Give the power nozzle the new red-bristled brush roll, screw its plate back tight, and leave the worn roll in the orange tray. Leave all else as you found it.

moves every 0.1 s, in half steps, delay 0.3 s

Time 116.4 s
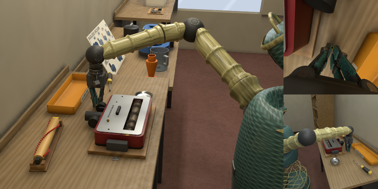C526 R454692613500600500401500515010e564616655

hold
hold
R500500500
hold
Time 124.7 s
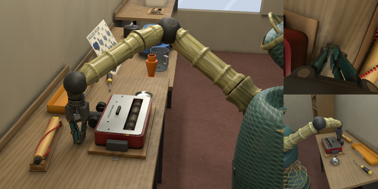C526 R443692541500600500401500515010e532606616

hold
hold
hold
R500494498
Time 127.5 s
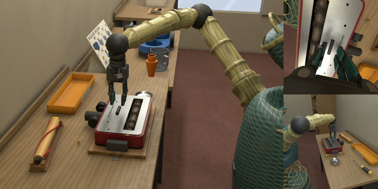C526 R480664568500600500401500515032e571598646

R500534500
R500528500
R500522500
R502512500
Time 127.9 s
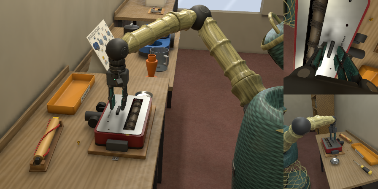C526 R480671568500600500401500515032e569600647

hold
hold
R500498498500500500468
hold
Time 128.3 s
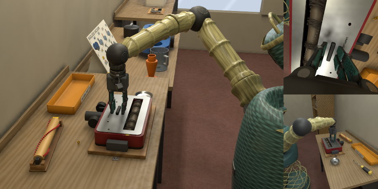C526 R480674568500600500401500515032e569601648

hold
hold
hold
hold
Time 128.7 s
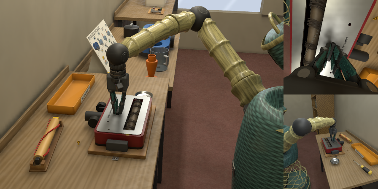C526 R480674568500600500401500515011e569601648

R500498500
R500494500
R500490500
R500486500
R500482500
R500478498
R499466490
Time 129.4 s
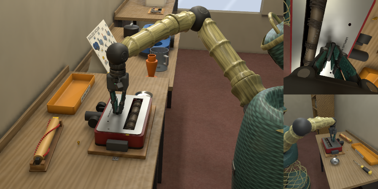C526 R480673568500600500401500515011e569600648

R498456478
R494462451
R490476427
R486490410
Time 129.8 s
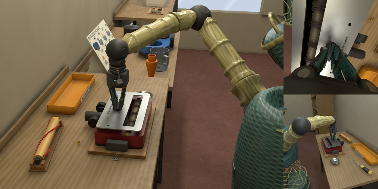C526 R480667567500600500401500515011e569598645

R486496404
R486498404
R486498404
R488500405
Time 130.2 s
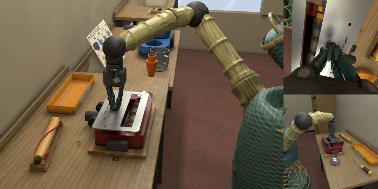C526 R477663549500600500401500516011e560591633

R486500404
R486498404
R486498404
R488500405
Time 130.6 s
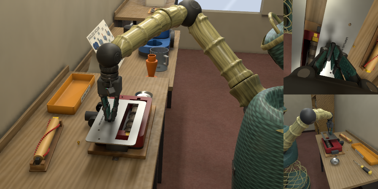C526 R474663530500600500401500516011e550587618

R486500404500500500500
R486498404
R486498404e467496419
R486498404e471496417
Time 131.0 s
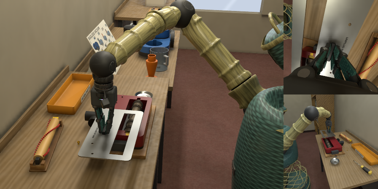C526 R470663507500600501401500516011e541585601

R488498405e471500417
R488500405e473506419
R486508408498500500500e473510419
R489532421
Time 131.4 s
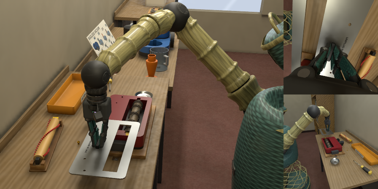C526 R467663489500600501401500516011e533585583

R491554439
R495566465
R497570488
R500568502
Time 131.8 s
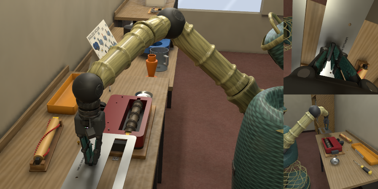C526 R464668470500600500401500516011e527589568

R502562504
R502550500
R500534500
R500522500
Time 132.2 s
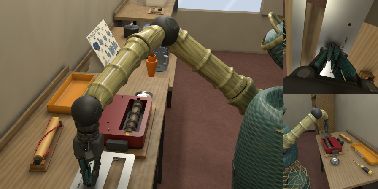C526 R463685467500600500401500515011e522594566

R500514502e498500496
R502510502
R502510500
R500512500
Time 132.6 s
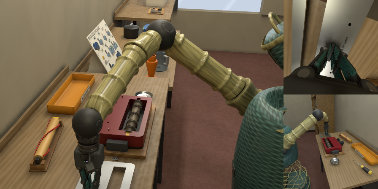C526 R463691467500600500401500515011e521596566

R500510500
hold
R500506500
hold
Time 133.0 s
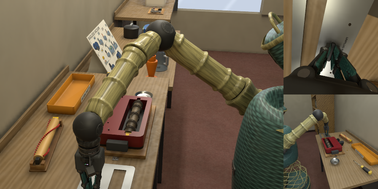C526 R463693467500600500401500515011e520597565

hold
R500498500
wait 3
R500500500500500500518
hold
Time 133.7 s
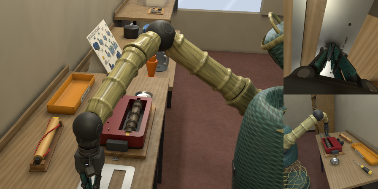C526 R463693467500600500401500515011e520597565

hold
hold
R500496500
R500490498
R502476498
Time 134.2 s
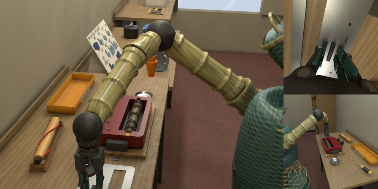C526 R463693467500600500401500515030e520597566

R502456500
R500434500500500502500
R500418500497500506500
R502406504493500513500e540454526
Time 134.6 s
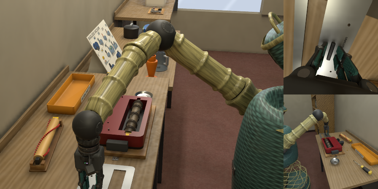C526 R463689467500600500401500515030e522595566

R504394518486500525500e560438551
R510394541483500535500
R518410570480500540500
R526438593482500541518
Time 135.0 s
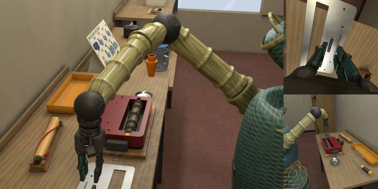C526 R463671468492600496401493516030e531585572

R531468609489502537500
R534488615493502530500e599470607
R536496616500502518500e584486598
R536498618507502509500e570500590
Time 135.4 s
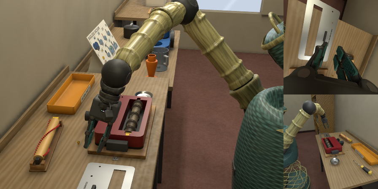C526 R469653488460590483409463519048e552574597

R534500617510502503500e567510586
R536500618512504497500
R538500620515504489500
R536500618516502477500
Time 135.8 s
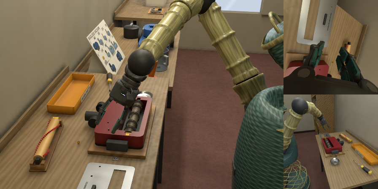C526 R478653513451586485413454518048e569573618

R536502618515502463500
R538504618514502455500
R540510616512500451500
R537520608510500455500
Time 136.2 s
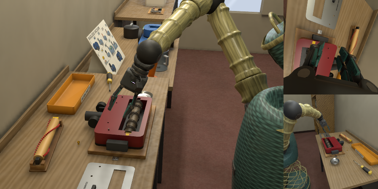C526 R486653539464593495407466516048e580580635

R527538587505500464500
R521548562502500476500
R511548535503500486500
R503534512
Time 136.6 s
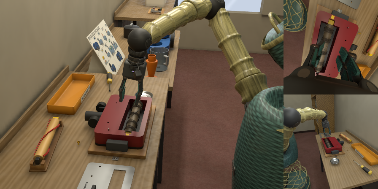C526 R494657559491600499402491515048e583589646

R500516500
R500502498500502498500
hold
R500500500
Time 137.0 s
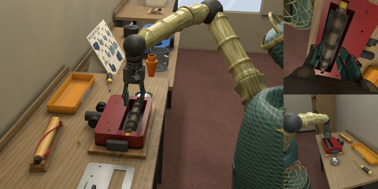C526 R496666566500600500401500515048e582592648

hold
hold
R500518498
R500536496
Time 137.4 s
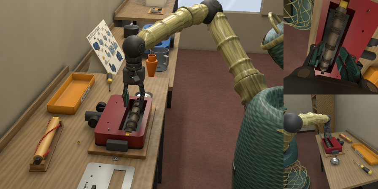C526 R496666566500600500401500516048e582592648

R500542498
R500534498
R500528498
R500524500
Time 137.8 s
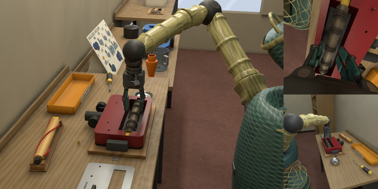C526 R496672566500600500401500516048e580594649

R500524500
R500524500
R500522498
R500520498
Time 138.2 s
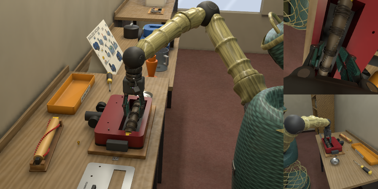C526 R496678566500600500401500516048e578596649

hold
R500506500
R500504500500500500490
R500504500500500500490
